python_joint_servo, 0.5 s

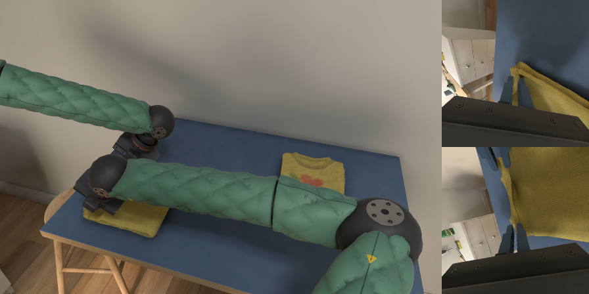R joints 92 15 -95 110 -106 51 100, 640 273 47, 16 57 -80, 7 -82 -57, 8. L joints 115 33 -128 98 102 -101 -117, 764 282 46, -25 54 -80, 6 -82 -57, 11. Torso joints 476. Camera 239 -243 669, 73 30 -61, 38 -92 0
right.servo_j([1.612, 0.264, -1.658, 1.925, -1.846, 0.895, 1.751])
right.gripper.move(0.008)
left.servo_j([2.011, 0.577, -2.241, 1.712, 1.777, -1.755, -2.043])
left.gripper.move(0.011)
torso.move(0.476)

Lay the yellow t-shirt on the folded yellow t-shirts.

right.servo_j([1.647, 0.421, -1.616, 2.027, -1.761, 0.882, 1.683])
right.gripper.move(0.044)
left.servo_j([2.034, 0.453, -2.199, 1.655, 1.864, -1.825, -1.999])
left.gripper.move(0.044)
